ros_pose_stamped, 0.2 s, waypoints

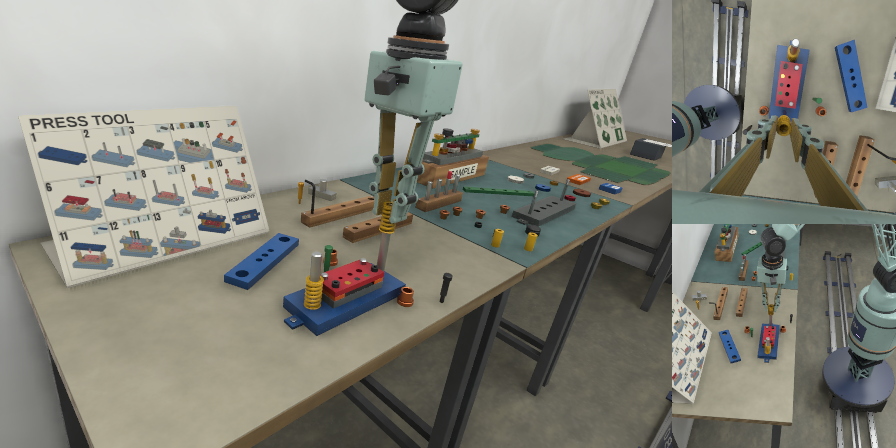R 641 -64 1019, 0 0 -100, 90 -43 0, 26. Base. Camera 491 623 1292, 31 -85 -42, -92 -38 10
pose: {position: {x: 0.6413, y: -0.0639, z: 1.0187}, orientation: {x: -0.847, y: -0.532, z: 0.001, w: 0.001}}
gripper: {position: 0.0260}
base: {forward: 0.0000, left: 0.0000, turn_left: 0.000}

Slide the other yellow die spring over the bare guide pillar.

pose: {position: {x: 0.6414, y: -0.0639, z: 1.0087}, orientation: {x: -0.847, y: -0.532, z: 0.001, w: 0.001}}
gripper: {position: 0.0170}
base: {forward: 0.0001, left: -0.0001, turn_left: 0.000}
